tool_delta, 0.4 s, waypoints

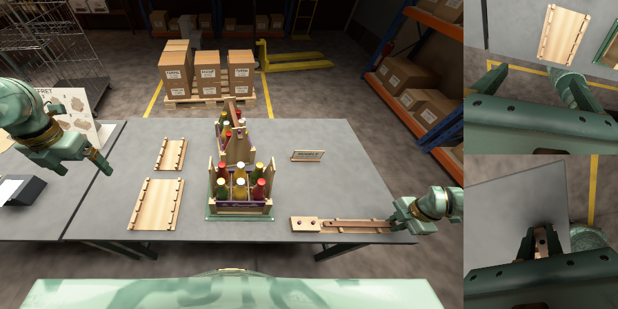R 590 668 200, 0 100 -1, -1 -1 -100, 19. L -381 384 251, 0 100 0, 100 0 0, 110. Base. Head 0 52. Camera 694, 0 78 62, 100 0 0

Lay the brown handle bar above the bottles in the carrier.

R409445412500500500482 L500500500 B500500500
